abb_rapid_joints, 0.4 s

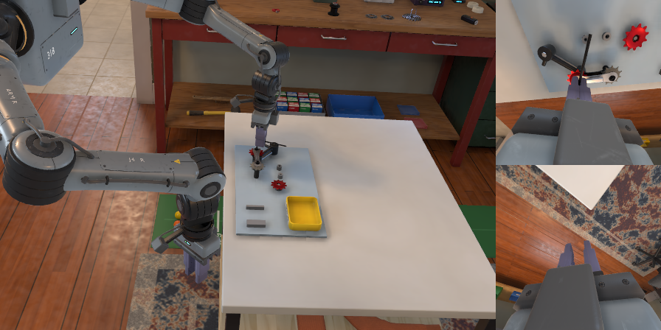R joints 70 53 -90 89 -74 -11 71, 480 -339 114, 0 0 -100, 81 -59 0, 22. L joints 70 29 -87 62 -76 -12 112, 569 239 97, 0 0 -100, -17 -99 0, 3. Torso joints 525. Base. Camera 623 -1109 984, -5 81 -59, 99 12 7
T_ROB_R: MoveAbsJ [70.5,52.5,-90.3,89.2,-73.7,-11.4,71.0], vmax, fine, tool0;
T_ROB_R: g_MoveTo 22.4;
T_ROB_L: MoveAbsJ [70.4,28.6,-87.3,61.9,-75.7,-11.8,111.5], vmax, fine, tool0;
T_ROB_L: g_MoveTo 3.3;
Set_torso [524.7];
Set_base [0.0,0.0,0.0];

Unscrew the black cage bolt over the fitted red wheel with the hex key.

T_ROB_R: MoveAbsJ [70.4,52.5,-90.3,89.1,-73.6,-11.5,70.9], vmax, fine, tool0;
T_ROB_L: MoveAbsJ [68.7,29.7,-84.3,61.9,-76.5,-13.7,152.7], vmax, fine, tool0;
T_ROB_L: g_MoveTo 0.0;
Set_torso [525.7];
